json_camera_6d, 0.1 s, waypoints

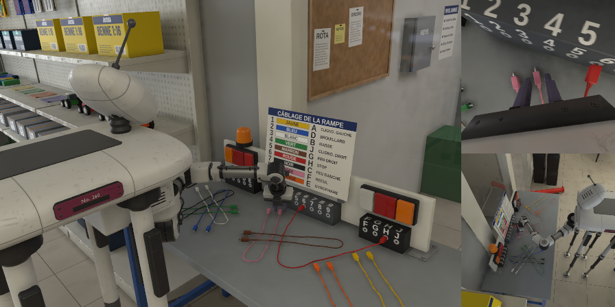R 203 227 1573, 16 70 70, 96 5 -27, 27. Base. Camera 800, -6 -94 -35
{"arm": {"position": [0.203, 0.227, 1.573], "rotation": [0.229, -0.712, 0.664, 0.960, 0.053, -0.274], "gripper": 0.027}, "base": [0.000, 0.000, 0.000]}

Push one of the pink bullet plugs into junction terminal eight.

{"arm": {"position": [0.203, 0.234, 1.576], "rotation": [0.229, -0.714, 0.662, 0.960, 0.053, -0.274], "gripper": 0.027}, "base": [0.000, 0.000, 0.000]}
